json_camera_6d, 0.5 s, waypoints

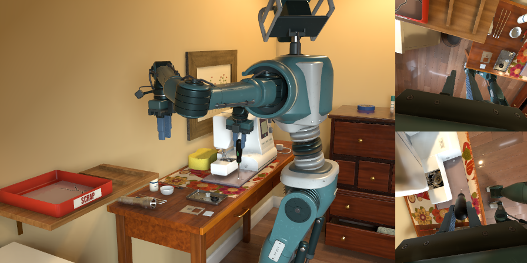R 183 57 1761, 3 89 46, 86 21 -46, 25. L -107 12 1318, 1 98 22, 48 -20 85, 24. Base. Camera 1382, -2 -98 -21
{"right": {"position": [0.183, 0.057, 1.761], "rotation": [0.511, -0.410, 0.756, 0.859, 0.213, -0.465], "gripper": 0.025}, "left": {"position": [-0.107, 0.012, 1.318], "rotation": [-0.877, -0.094, 0.472, 0.481, -0.196, 0.854], "gripper": 0.024}, "base": [0.000, 0.000, 0.000]}

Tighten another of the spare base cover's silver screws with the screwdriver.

{"right": {"position": [0.180, 0.057, 1.761], "rotation": [-0.535, -0.373, 0.758, 0.844, -0.268, 0.464], "gripper": 0.000}, "left": {"position": [-0.107, 0.012, 1.318], "rotation": [-0.877, -0.094, 0.472, 0.481, -0.196, 0.854], "gripper": 0.025}, "base": [-0.001, 0.000, 0.000]}
